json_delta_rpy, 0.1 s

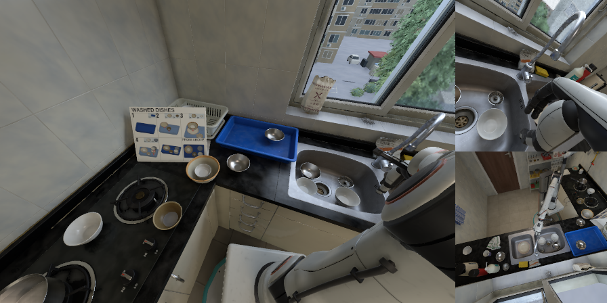R 439 -432 932, 4 -4 -100, 62 -78 5, 33, tips 22 39 176, 33 94 178, 9 93 178, -14 57 94, -30 56 85. Base. Camera 21 166 1480, 70 9 -71, 13 -99 0

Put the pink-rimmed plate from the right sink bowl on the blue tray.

{"arm": {"position": {"x": -1.4, "y": -23.7, "z": -1.1}, "rotation": {"roll": -0.1, "pitch": -0.5, "yaw": 0.4}}}
